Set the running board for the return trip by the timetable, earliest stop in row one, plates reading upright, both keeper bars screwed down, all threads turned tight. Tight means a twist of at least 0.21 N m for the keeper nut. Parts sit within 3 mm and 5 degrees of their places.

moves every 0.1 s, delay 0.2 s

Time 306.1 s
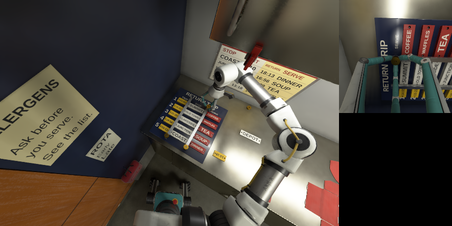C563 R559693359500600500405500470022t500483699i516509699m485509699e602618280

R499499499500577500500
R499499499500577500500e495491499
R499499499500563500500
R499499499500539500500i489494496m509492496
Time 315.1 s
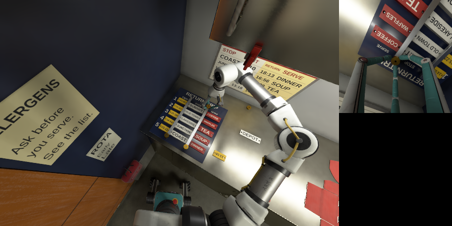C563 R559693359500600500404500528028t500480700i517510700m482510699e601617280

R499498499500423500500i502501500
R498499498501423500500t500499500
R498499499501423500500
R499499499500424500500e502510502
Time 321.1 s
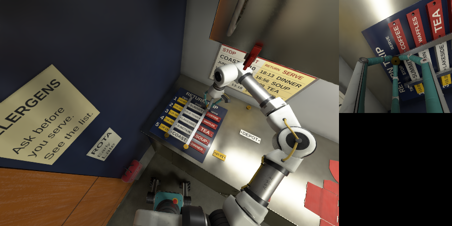C563 R559694360499600500403499525021t500483699i515509699m485508699e602618280

R498499499499563500500
R499499499500539500500
R499499499500518500500
hold
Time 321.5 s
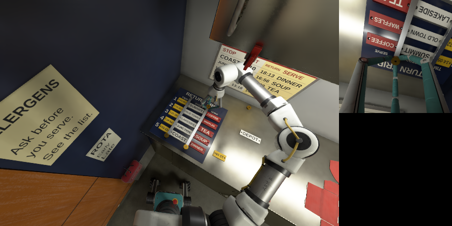C563 R559693359499600500436500577021t500483699i515509699m485508699e600615280

hold
hold
Rt500508498i489494497m510495497
R498499499500496500500t500503499i496498499m503498499
R498499499500476500500t500499500i501500500m499500500
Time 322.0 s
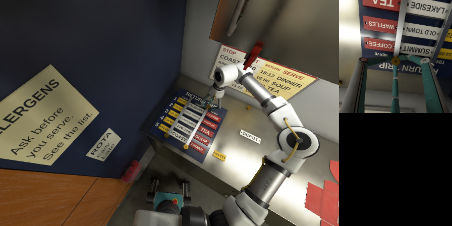C563 R559693359499600500440500580022t500483699i515509700m485508699e600615280

R498499499501453500500t500499500i501501500m499501500
R499499499501436500500t500498500i502501500m499502500e503508502
R499498499501429500500t500498500i502501500m499502500
R499498499501426499500t500497500i502501500
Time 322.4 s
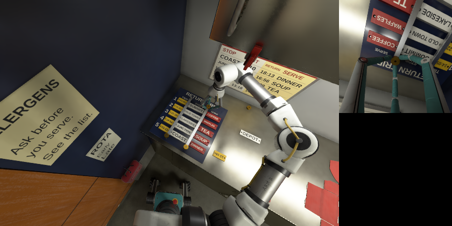C563 R559693359499600500412499548026t500481699i517510700m483510699e601617280

R499499499500426500500t500498500
R499499499500425500500i502501500m499501500
R499499499500426500500
R499498499501425500500e502508503
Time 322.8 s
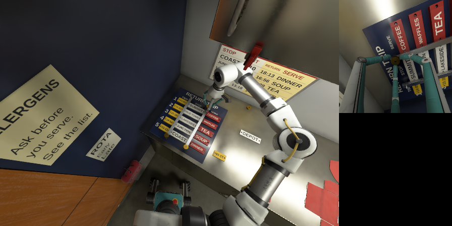C563 R559693359499600500411499455031t500478699i519511700m481511699e602620281

R499498499501426500500
R499498499501425500500t500499500
R499499499501426500500
R499499499501425500500
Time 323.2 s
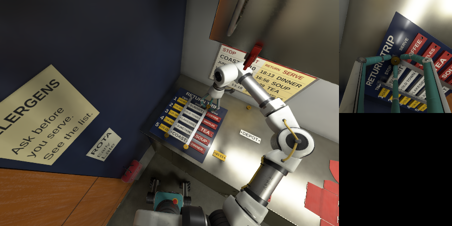C563 R559694360499600500477500403033t500477699i520512700m481511699e603622282

R499499499501426500500
R499498499501425500500e501506502
R499499498500426499500
R499498499500426499500
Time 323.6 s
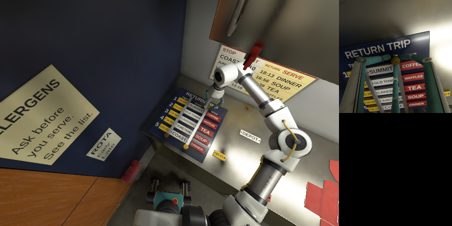C563 R559694360499600500550501413033t500477699i520512700m481511699e604625282

R498498499500426500500
R499499499500425500500
R499499499501425500500e502507501
R499499499501425500500
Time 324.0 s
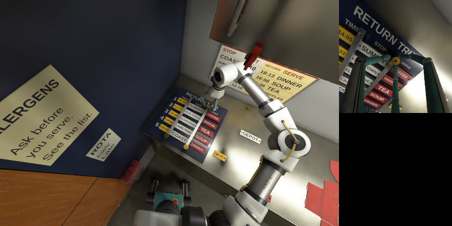C563 R559693359500600500600500493033t500477699i520512700m481511699e604627282

R499498499500426500500
R499499499500426500500
R499499499500426500500
R499499498500425500500e500505502
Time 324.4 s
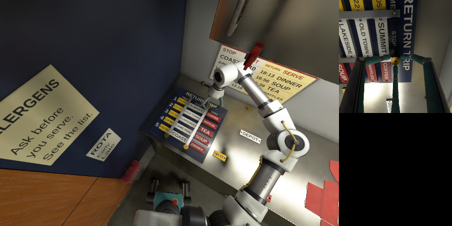C563 R559693359500600500577500563033t500477699i520512700m481511699e604629283

R499498498500429500500
R499498499500449500500
hold
R499499500500490500500
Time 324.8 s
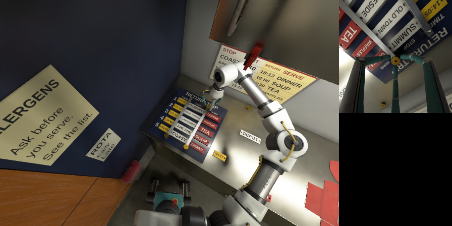C563 R559693359500600500505500600033t500477699i520512700m481511699e605630283

hold
R498498499
hold
Rt500504500i495497499m504498500
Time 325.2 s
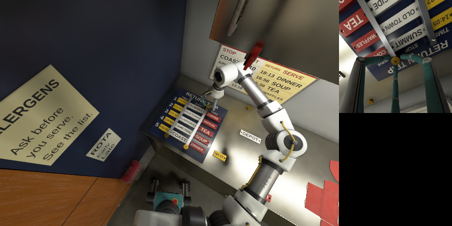C563 R559693359499600500500500600033t500477699i520512700m481511699e605630283

hold
Rt500504500i495497500m504498500
Rt500504500i496498500m499500500
Rt500504500i501500500
Rt500502500i496498499m504497499
Rt500505498i491494497m510494497
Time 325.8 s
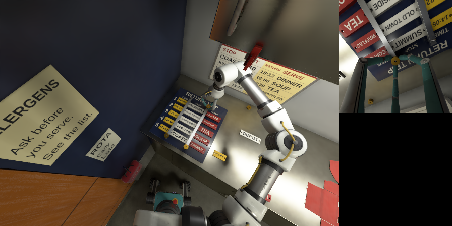C563 R559693359499600500500500600023t500482700i515509700m484509700e605630283

Rt500509497i486491495m514492496
R499499499500513500500t500509497i487492495
R499499499500535500500t500509497
R499499499500555500500i487493495
R499500499500566500500i486493495e499496500
R499500499500571500500
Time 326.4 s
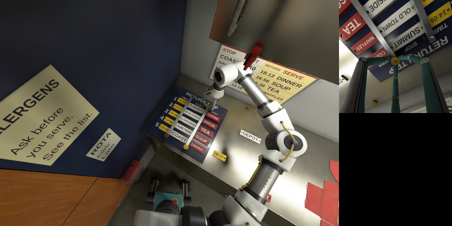C563 R559693359499600500522500597022t500483699i515508699m485509699e605630283

R499499499500572499500t500510497i486492495m512492495
R499500499500572500500
R499499499500572500500
R499499499500573500500e498496501
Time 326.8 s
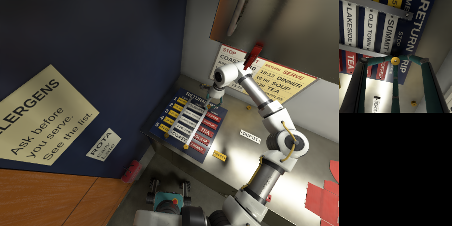C563 R559693359500600500586500551022t500483699i515508699m485509699e604628282

R499499499500573500500
R499499499499573500500
R499499499500572500500
R499499499500572500500e498493499
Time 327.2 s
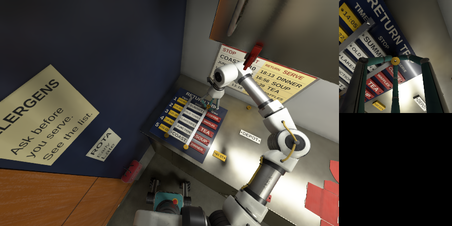C563 R559693359500600500595501469022t500483699i515508699m485509699e604627282

R499499499500572500500
R499499499500560500500
R499500499499538500500
hold
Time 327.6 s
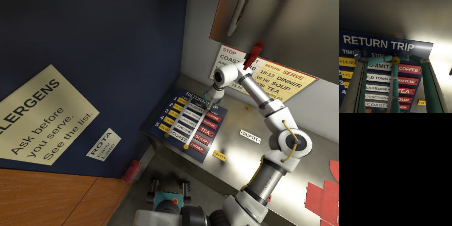C563 R559694360499600500534501406022t500483699i515508699m485509699e604624282

R499499499i485494495
hold
hold
R499499499500513500500t500513495i481492493m515489494
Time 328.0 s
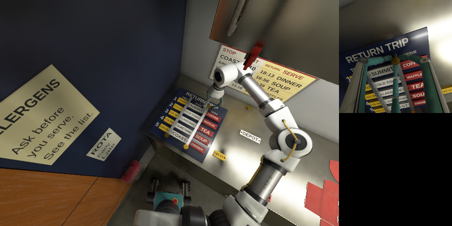C563 R559694360499600500519500402022t500483699i515508699m485509699e604624282

R499499499500525500500t500522491i470485486m526483488
R499499500500531500500t500527489i463482482m532479484
R500499500500530499500
R500499500500526499500i462481482m532479484
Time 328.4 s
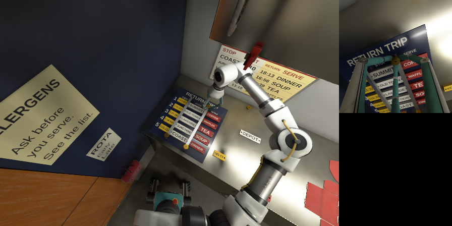C563 R559694360499600500498500400020t500484698i515508699m486508699e603624282

R500499500500522500500i463481482
R500499499501518500500
R500499499501515500500
R500499499500513500500
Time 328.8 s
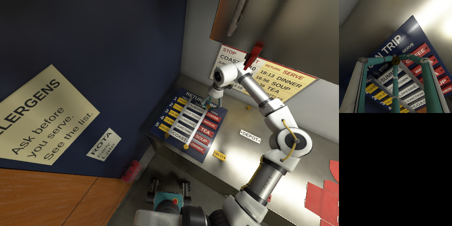C563 R559694360499600499473499404020t500484698i516507699m486509699e603623282

R500499499500511500500t501526490i462483482
R500499499500510500500
R500499499500509500500t501525490i461484481m530478484
R500499499500508500500
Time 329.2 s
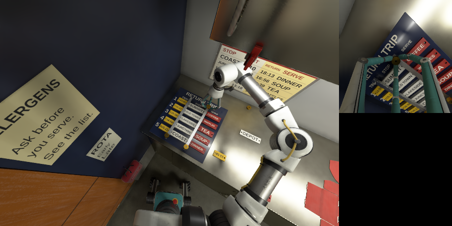C563 R559694360499600500459499409020t500485698i516507699m487509699e603623282

R500499499500507499500
R500499498500507499500t501525490i460485481m529477484e499498499
R500499498500508500500
R501498498500508500500
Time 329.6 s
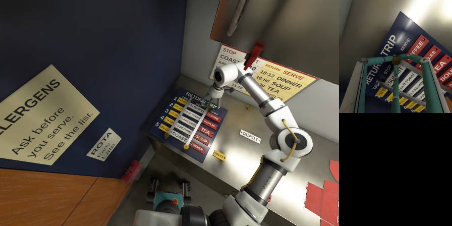C563 R559694360499600500451499413020t500485698i517507699m487509699e603623282

R501498498500508500500
R500499498500508500500t501525490i459486481
R500499498500508500500t501525491
R500499498500508500500t501525491i459487481
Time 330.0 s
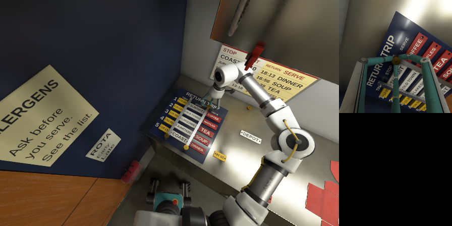C563 R559693359499600500443499418020t500485698i517507699m487509699e603621280

R500499498501508499500t501525491m529476484
R500499498501508499500t501525491
R500499498500508500500t502524491i458487481
R500499498500508500500t502524491
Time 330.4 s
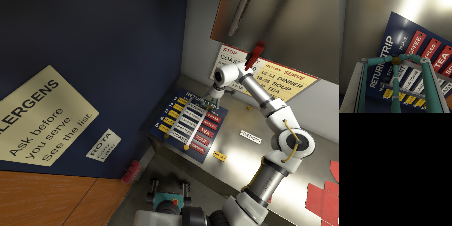C563 R559693359499600500437500423020t500485698i517507699m487509699e603621280

R500499498500508500500t502524491i458488481
R500499498500508500500t502524491
R500499498500508500500t502524491
R500499498500508500500t502524491i457489481
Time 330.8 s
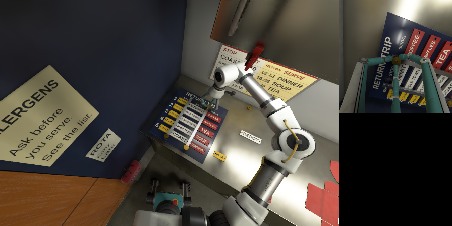C563 R559693359499600500429500429020t500485698i517507699m487509699e603621280

R500499497500508499500t502524491
R500499497500508499500t502524491i457489480m528475484
R499499498500507500500t502524491
R498499499500505500500t502523491i458490480m532474482
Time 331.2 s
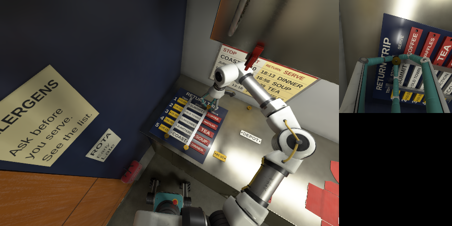C563 R560693359500600500423500436019t500485698i515506699m485510699e603620280

R498499500500503500500t502523491i459490481m532473482
Rt502523491i459491481
Rt502523491
Rt502523491i458492481
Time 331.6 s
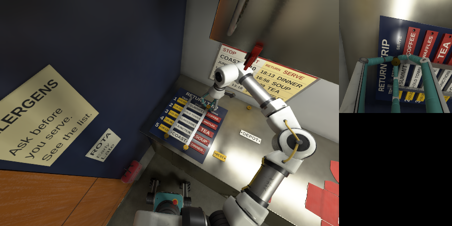C563 R559693359499600500421499439019t500485697i514506698m485510699e603621280

Rt502523491m532472482
R498498500500502500500t502523491i458493481
R498498500500504500500t502523491
R498498499500506500500t502523492
R497498499500507500500t502522492i457494481
R497498499500508500500t502522492m531471482
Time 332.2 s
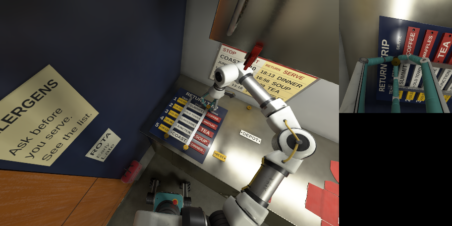C563 R559693359499600500419499441019t500486697i514506698m485511699e602620280

R497498500500508500500t502522492i457495481m531470482
R497498500500508499500t502522492i457496481
R498498500501508499500t502522492
R498498500501507500500t502522492i456497481m530469482
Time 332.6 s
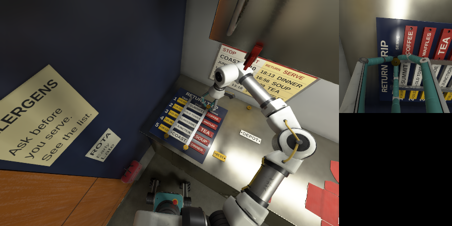C563 R559693359499600500414499449019t500486697i514505698m485511699e602620280

Rt502522492i456498481m530468481
R498499500500502500500t502522492i455498481m529467481
Rt502522492i455499481m529466481
R497498500t502522492
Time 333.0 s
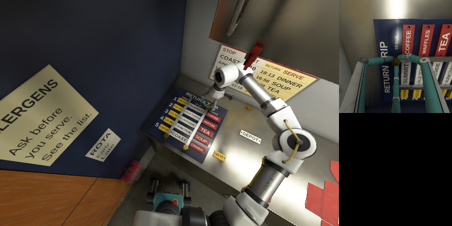C563 R559693359499600500412499453019t500486697i514505698m486512699e602620280

Rt502522492
Rt502516494i467493486m526479487
Rt501506498i488499497m508491497
Rt500499500i500501500m499500500
R498499500500501500500t500499500i500502500m498500500
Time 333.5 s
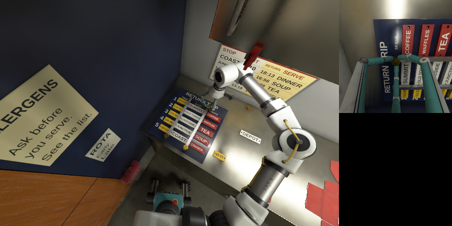C563 R559693359500600500412500453020t500485697i515505699m486513699e602620280

R498497500t500499500i500502500m498500500
R500488499500501500500t500498500i500502500m498500500
R505478499501502500500t500494500i504505500m495502500
R525474499502505499500t500492501i506507500m495501500e508492489
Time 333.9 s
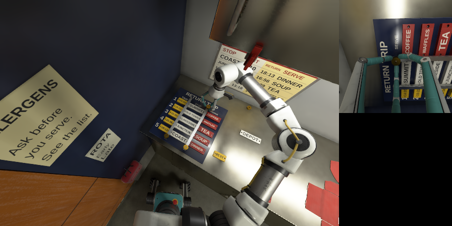C563 R559691359499600500411499454026t500482698i518507699m483513699e602620280

R547477500503510498500m496500500e515492482
R567485500504514498500t500497501i502502500m498499500
R578492500505516497500
R583497500506517497500t500499501
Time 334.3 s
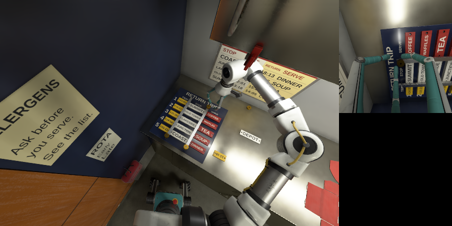C563 R576685360501600503406502465039t500475699i523513699m478514699e607617275

R584499500506518497500m499500500
R584499500506518498500
R582501501506518498500
R578506500506516498500e516512486
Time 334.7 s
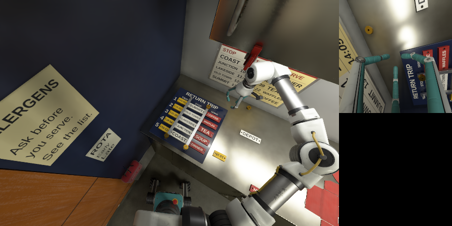C563 R601685361504600509402506483040t500474700i523513699m477513699e616620267

R569513500506514498500e514514489
R548521499504510498500e510514494
R526525499503506499500e508515497
R509519499e504510500
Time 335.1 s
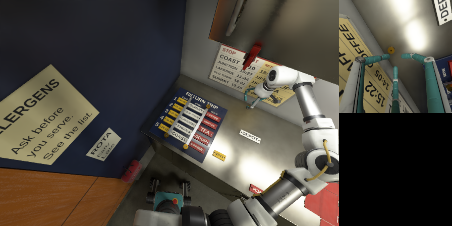C563 R625690363507599514400507500040t500474700i523513699m477513699e621624263

R501510499
hold
hold
hold
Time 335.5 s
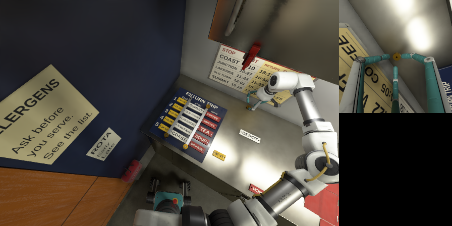C563 R628695363508599515400508502040t500474700i523513699m477514699e622627262

hold
R498504499500500499500t500503499i498499499m502498499
R498510499t500507498i492496498m508495498
R499515499499500499500t500502500i499500500m502499500
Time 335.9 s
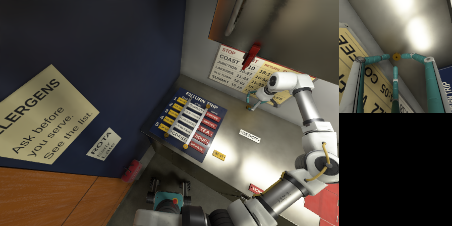C563 R628696363509598515400508502036t500476699i522512699m478512699e622627262

R499515499t500497501i501501501m498501501
R499512499t500496501
R499508498
R499503498
